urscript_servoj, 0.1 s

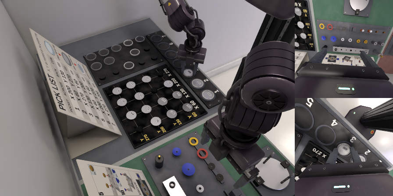R joints 49 46 -116 118 -45 -50 102, 174 -154 29, 0 0 -100, -71 71 0, 41. L joints 101 62 -117 113 -72 -2 139, 417 286 236, 0 0 -100, 0 100 0, 110. Torso joints 945. Base. Camera 658 396 742, -28 -55 -79, -88 47 -2
servoj([0.8481, 0.8111, -2.0316, 2.0590, -0.7839, -0.8657, 1.7865]) # right
rq_move(159) # right
servoj([1.7706, 1.0854, -2.0391, 1.9728, -1.2652, -0.0264, 2.4327]) # left
rq_move(0) # left
set_torso([0.945])
set_base([0.000, 0.000, 0.0000])

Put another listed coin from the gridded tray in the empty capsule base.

rq_move(142) # right
set_base([0.000, 0.000, -0.0001])
